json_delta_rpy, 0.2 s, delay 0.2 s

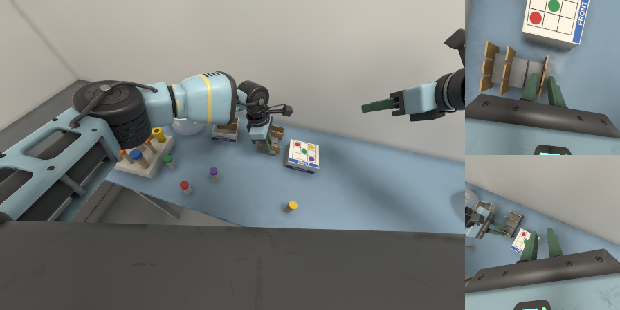R 515 -349 233, 60 24 -76, 36 -93 -1, 20. L 531 -119 41, -9 -37 -92, -96 28 -2, 22. Base. Head 1 57. Camera 184 2 498, 55 1 -84, 3 -100 0

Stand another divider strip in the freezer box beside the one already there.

{"left": {"grip": 0.00}}
